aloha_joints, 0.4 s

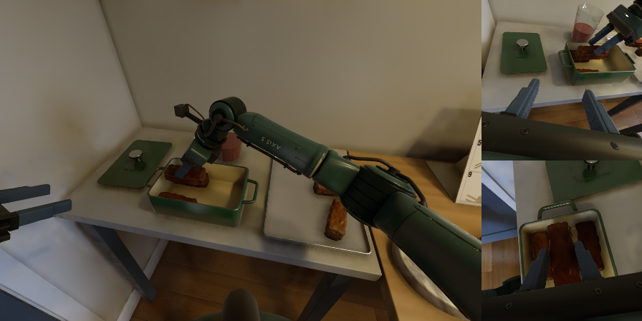R joints 69 1 -65 69 -106 69 -21, 531 148 896, 11 59 -80, 98 -19 0, 39. L joints -20 37 46 134 83 -75 157, 374 353 959, 75 -43 -49, -50 -87 0, 65. Torso joints 330. Base. Head 0 40. Camera 115 0 1268, 77 0 -64, 0 -100 0
[-0.355, 0.650, 0.808, 2.341, 1.450, -1.303, 2.738, 0.59, 1.203, 0.025, -1.132, 1.203, -1.857, 1.201, -0.364, 0.35, 0.330, 0.000, 0.000, 0.000, -0.001, 0.697]

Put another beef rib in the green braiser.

[-0.355, 0.649, 0.809, 2.342, 1.451, -1.304, 2.737, 0.59, 1.163, -0.028, -1.163, 1.110, -1.879, 1.131, -0.412, 0.26, 0.330, 0.000, 0.000, 0.000, 0.000, 0.697]
